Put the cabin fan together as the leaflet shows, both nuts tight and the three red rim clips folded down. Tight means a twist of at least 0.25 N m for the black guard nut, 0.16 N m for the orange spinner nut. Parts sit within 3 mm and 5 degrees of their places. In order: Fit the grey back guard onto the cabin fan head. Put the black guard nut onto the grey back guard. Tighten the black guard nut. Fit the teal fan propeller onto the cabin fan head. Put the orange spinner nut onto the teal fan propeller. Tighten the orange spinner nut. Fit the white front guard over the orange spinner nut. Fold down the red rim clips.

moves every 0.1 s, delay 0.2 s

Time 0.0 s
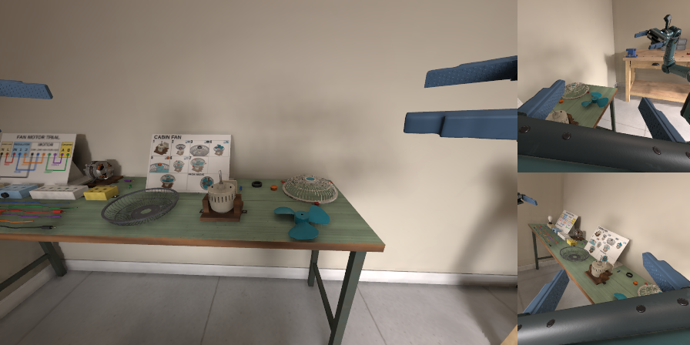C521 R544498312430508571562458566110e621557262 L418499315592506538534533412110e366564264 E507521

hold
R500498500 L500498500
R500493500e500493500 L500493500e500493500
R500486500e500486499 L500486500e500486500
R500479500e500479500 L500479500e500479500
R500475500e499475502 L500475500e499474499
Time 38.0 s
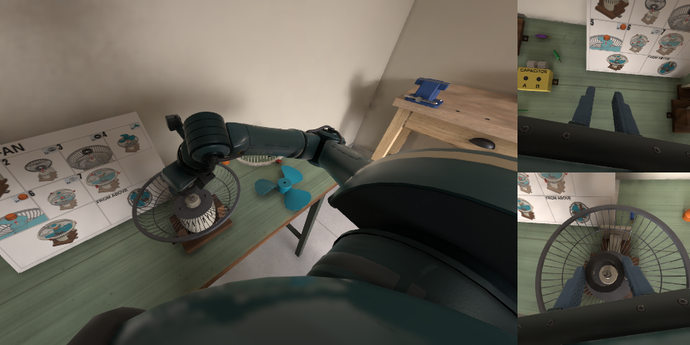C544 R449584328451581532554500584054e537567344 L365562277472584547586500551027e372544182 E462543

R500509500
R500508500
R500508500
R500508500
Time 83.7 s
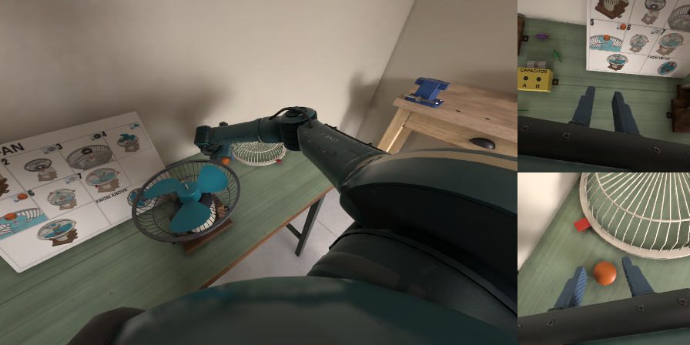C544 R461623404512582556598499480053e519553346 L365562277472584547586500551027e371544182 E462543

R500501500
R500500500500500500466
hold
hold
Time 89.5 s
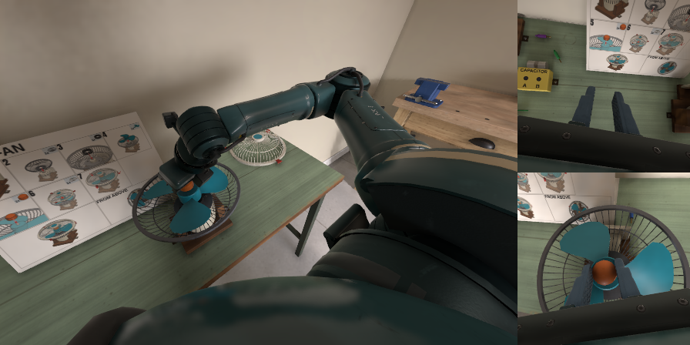C544 R449582328453583531555500584033e540535349 L365562277472584547586500551027e371544182 E462543

hold
R499502500500499500516
hold
hold
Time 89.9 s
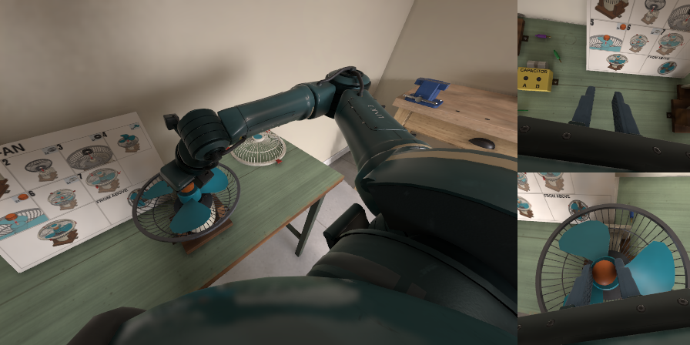C544 R449582328453583531555500584033e540535349 L365562277472584547586500551027e371544182 E462543

hold
R500500500500500499500
R501501500497501494500
R501502500493501489500
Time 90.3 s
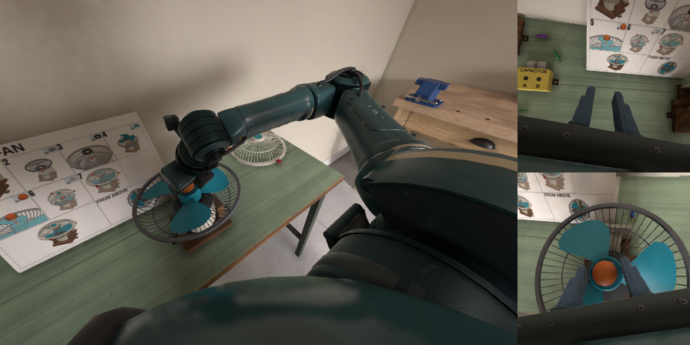C544 R449583328453583530554500584049e540535349 L365562277472584547586500551027e371544182 E462543

R501502500492500487500
R501501499491500486500
R502501498491500486500
R502501499491500486500
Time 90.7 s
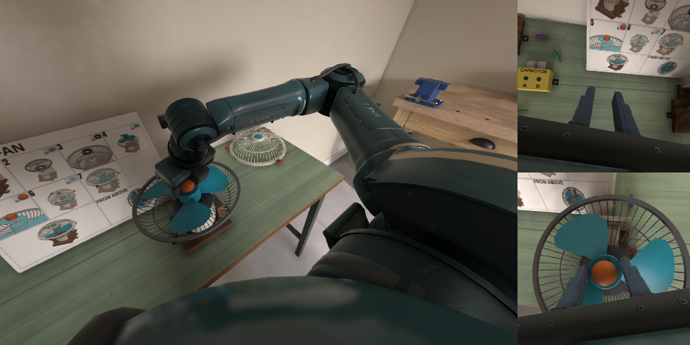C544 R450584328465590524554499584049e536533349 L365562277472584547586500551027e372544182 E462543

R502501499491500486500
R501501499491500487500
R501500499492500487500
R502500499493497487500
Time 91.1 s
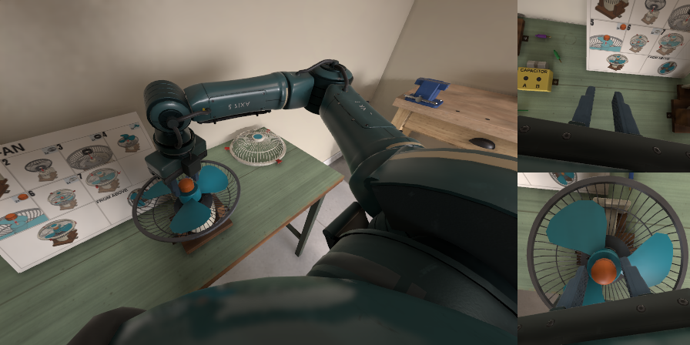C544 R450584327482598512554499584049e529532348 L365562277472584547586500551027e371544182 E462543

R501500499496479491500
R500500499498461496500
R500500500499452499500e500500500
R500500500500450500500
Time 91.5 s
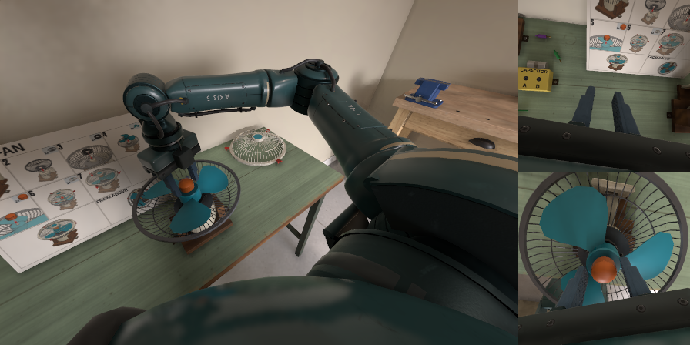C544 R451584327501600500543499590049e522532347 L365562277472584547586500551027e372544182 E462543

R500500500500450500500
R500500500500450500500
R500501500499450500500
R500501500499450500500
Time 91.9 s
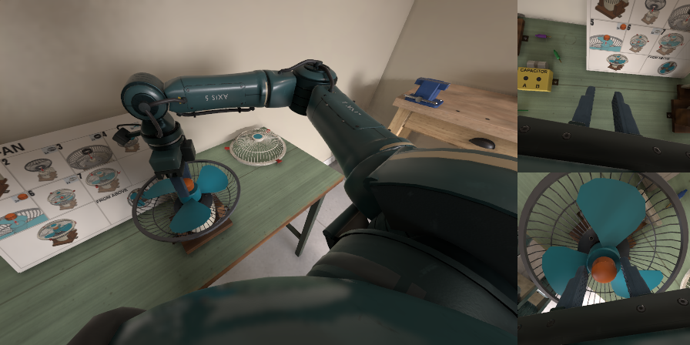C544 R451584327502600500481500598049e522532347 L365562277472584547586500551027e372544182 E462543

R500500501500450500500
R500499500500449500500
R500500500500449499500e500499500
R500500500500450499500
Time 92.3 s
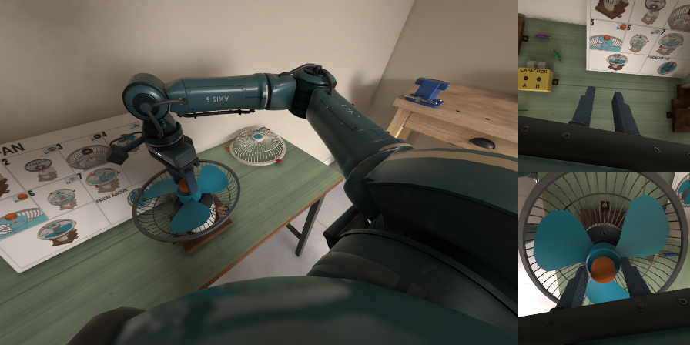C544 R451584327501600500419501559049e522534347 L365562277472584547586500551027e372544182 E462543

R500500500500450499500
R500500500499454500500
R500500500499471500500
R500500500500489500500
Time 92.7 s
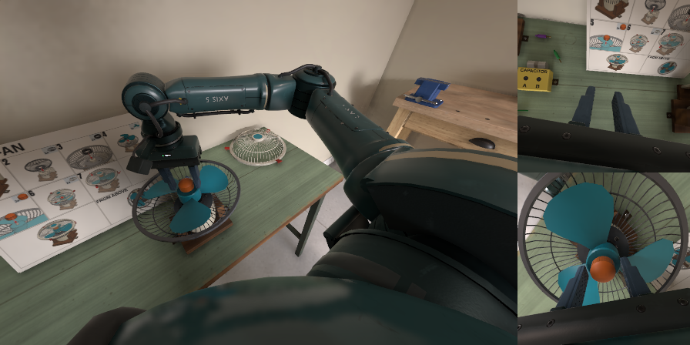C544 R451584327502600500402502479049e522534347 L365562277472584547586500551027e372544182 E462543

R500500500
hold
hold
R501502500
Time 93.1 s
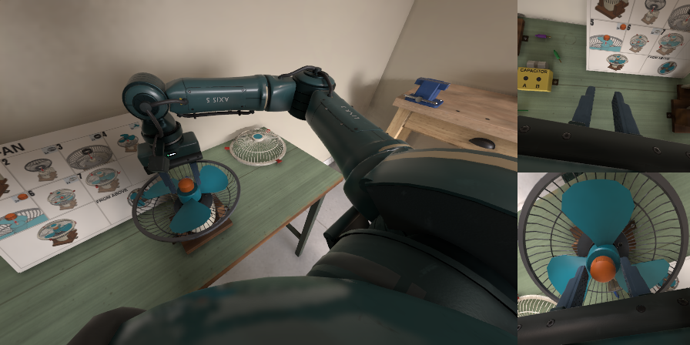C544 R451584327501600500411501454049e522535347 L365562277472584547586500551027e371544182 E462543

R501503500500500500472
R501503500
hold
hold
hold
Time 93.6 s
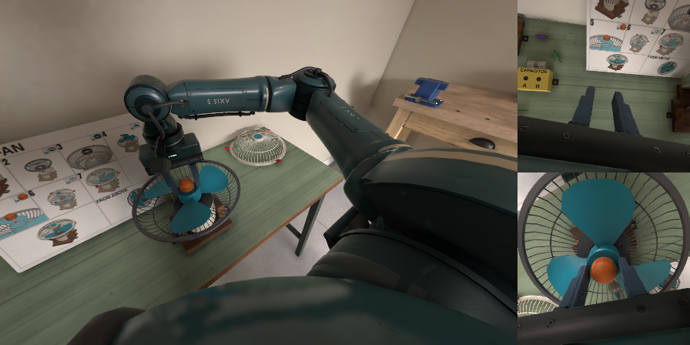C544 R451585327501600500411501454043e522535347 L365562277472584547586500551027e371544182 E462543

hold
R500500500500504500500
R500500500500523500500
R500500500500543500500
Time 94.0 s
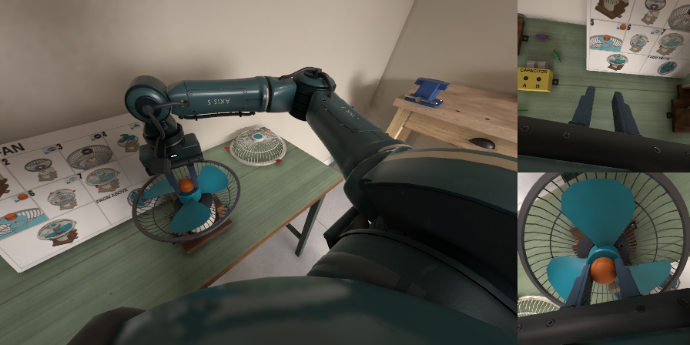C544 R451585327501600500411501454033e522535347 L365562277472584547586500551027e372544182 E462543

R500500500500552500500
R500500500501554500500e501495500
R500500500501555500500
R500500500501555500500
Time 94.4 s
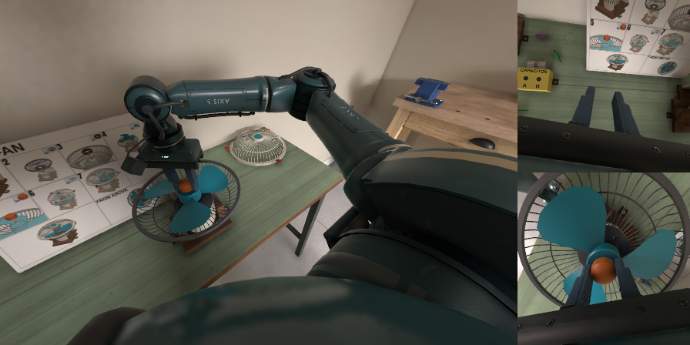C544 R451585327502600499401502515033e522535347 L365562277472584547586500551027e372544182 E462543

R500500500501554501500
R500500500501554501500
R500500500501555500500
R500500500501555500500e502494500
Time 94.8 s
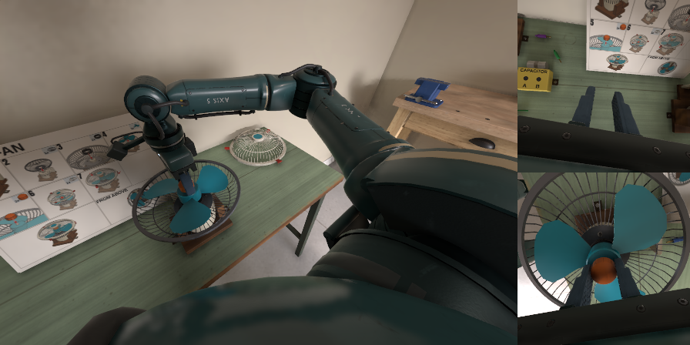C544 R451585327502600499443502582033e522534347 L365562277472584547586500551027e372544182 E462543

R500500500502554500500
R500500500502554500500
R500499500502555500500
R500499500502555500500
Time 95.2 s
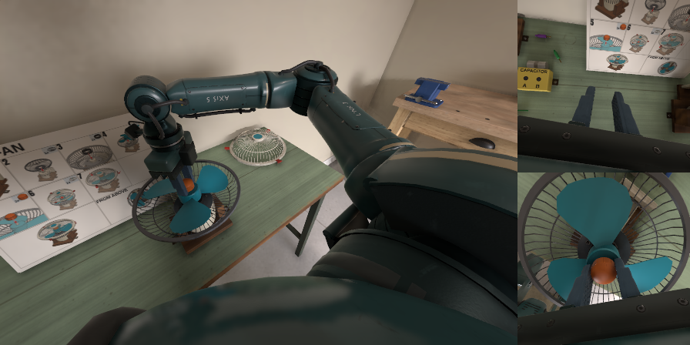C544 R451585327502600499520501598033e522532347 L365562277472584547586500551027e372544182 E462543

R500499500502555500500
R500499500502554500500
R500499500502554500500
R500499500501555500500e499493499
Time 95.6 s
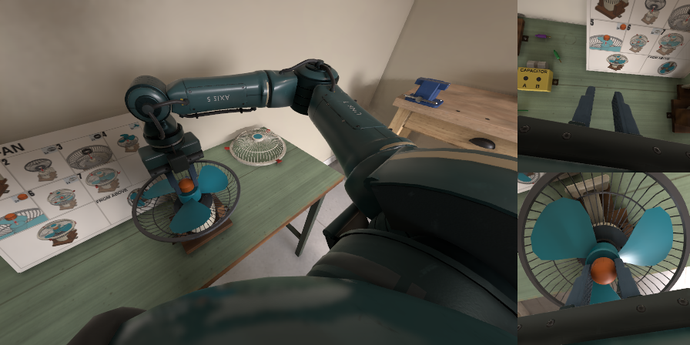C544 R451585327501600499579500561033e523532347 L365562277472584547586500551027e371544182 E462543

R500499500501555500500
R500499500501554500500
R500499500501554500500
R500499500501551500500
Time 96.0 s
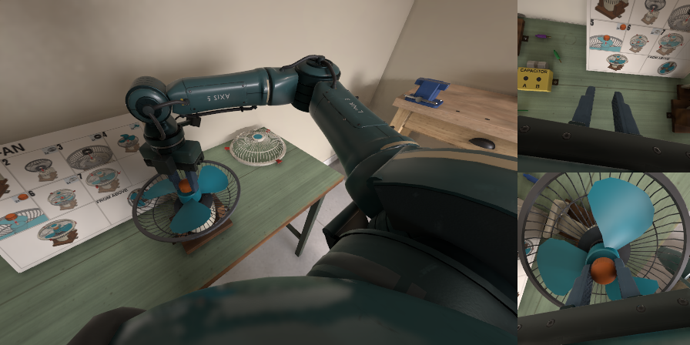C544 R451585327501600499597499474033e523530347 L365562277472584547586500551027e372544182 E462543

R500499500501533500500
hold
hold
hold
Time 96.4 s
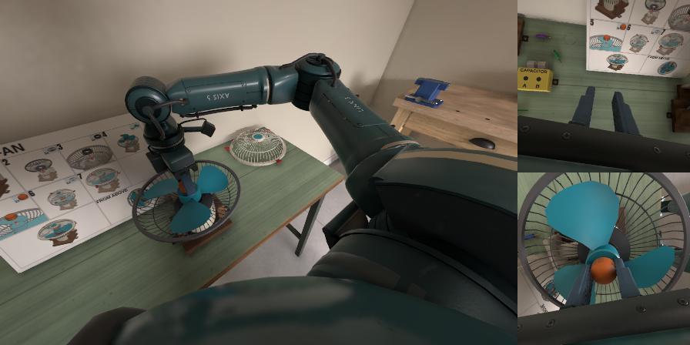C544 R451585327501600499566499425033e523529347 L365562277472584547586500551027e372544181 E462543

hold
hold
R500498500
hold
hold
R500498500501500500510
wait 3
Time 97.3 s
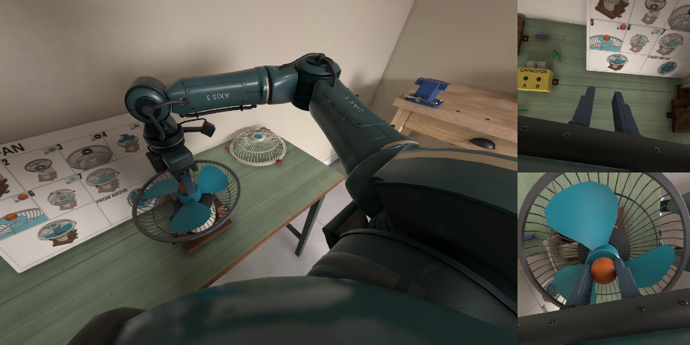C544 R451585327501600499566499425035e523529347 L365562277472584547586500551027e372544181 E462543

R500500500500488500500
R500500500500467500500
R500500500499452499500
R500500500499447499500e500500500
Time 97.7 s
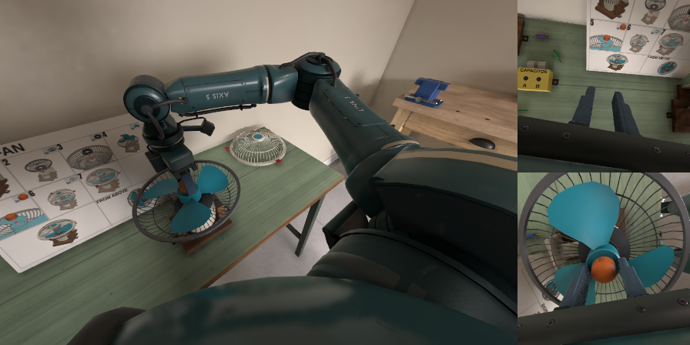C544 R451585327501600500571499430043e523529347 L365562277472584547586500551027e372544182 E462543

R500500500500446500500
R500500500500446500500
R500501500500446499500
R500500500500446499500
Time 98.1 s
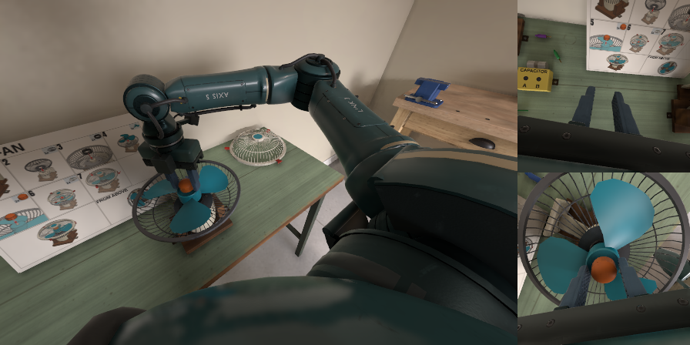C544 R451584327501600500600499497043e523529347 L365562277472584547586500551027e372544182 E462543

R500500500499445500500
R500500500499445500500
R500500500500446500500
R500500500500446500500
